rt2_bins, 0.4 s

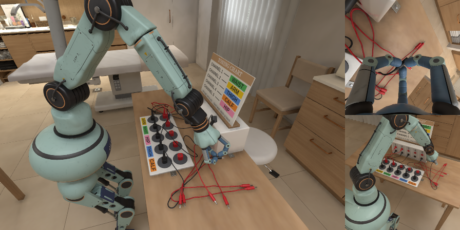R 493 -302 96, 40 -23 -89, 18 -93 32, 10, tips 0 -11 133, 11 7 131, -12 8 132. Base. Camera 232 -704 612, 18 80 -57, 97 -24 -2

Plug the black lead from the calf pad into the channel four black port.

0 106 177 149 100 104 148 255 128 128 128 129 128 129 127 128 129 128 128 128
